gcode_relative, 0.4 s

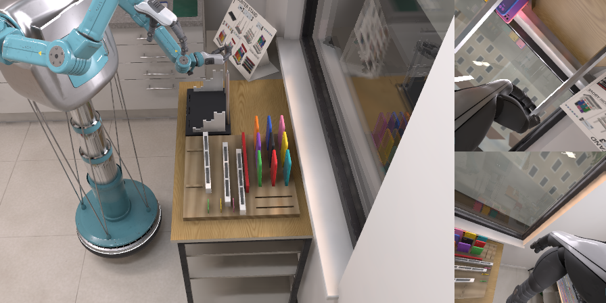R 538 -73 751, 0 0 -100, 100 0 0, 96, tips 15 -12 123, 21 106 124, 4 106 125. L 397 551 296, 1 100 0, -100 1 0, 7, tips 15 -37 124, 21 -59 126, 4 -59 126. Base. Camera 1171 -928 1466, -31 59 -75, 89 46 0

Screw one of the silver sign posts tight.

T2 G91 G1 X-1.4 Y-0.2 Z-0.2 A-0.2 B-0.3 C-12.2 S0.0
